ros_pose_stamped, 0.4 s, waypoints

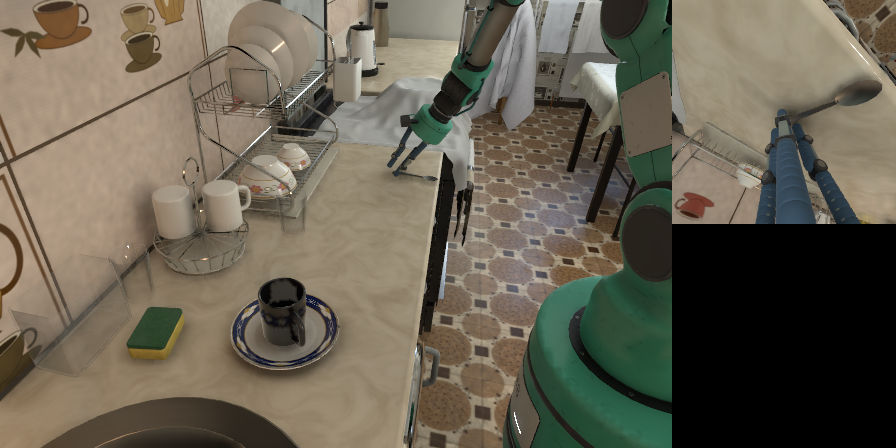R 456 -733 21, 51 -9 -86, -84 15 -51, 26. Camera 326 521 607, 21 -82 -53, -97 -24 0
pose: {position: {x: 0.4559, y: -0.7327, z: 0.0212}, orientation: {x: -0.619, y: 0.739, z: -0.204, w: 0.173}}
gripper: {position: 0.0257}

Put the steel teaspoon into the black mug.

pose: {position: {x: 0.4565, y: -0.7328, z: 0.0206}, orientation: {x: -0.620, y: 0.738, z: -0.205, w: 0.172}}
gripper: {position: 0.0144}
